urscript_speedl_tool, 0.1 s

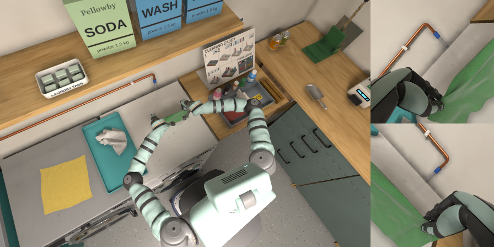R 42 1110 567, -2 100 3, -50 -4 86, 0, tips 13 31 105, 19 41 105, 4 40 105. L -126 1111 471, -2 100 3, 50 4 -87, 0, tips 12 -28 105, 19 -39 104, 3 -41 106. Base. Camera 1234, 4 92 39, 100 -4 0

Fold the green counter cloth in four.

speedl(in_tool([-0.003, -0.032, 0.047, -0.08, -0.02, 0.00]), a=5) # right
rq_move(255) # right
set_thumb([0.000, 0.000, 0.000]) # right
set_index([0.000, 0.000, 0.000]) # right
set_middle([0.000, 0.000, 0.000]) # right
speedl(in_tool([-0.003, 0.033, 0.040, 0.06, -0.01, 0.00]), a=5) # left
rq_move(255) # left
set_thumb([0.000, 0.000, 0.000]) # left
set_index([0.000, 0.000, 0.000]) # left
set_middle([0.000, 0.000, 0.000]) # left
set_base([0.000, 0.000, 0.00])
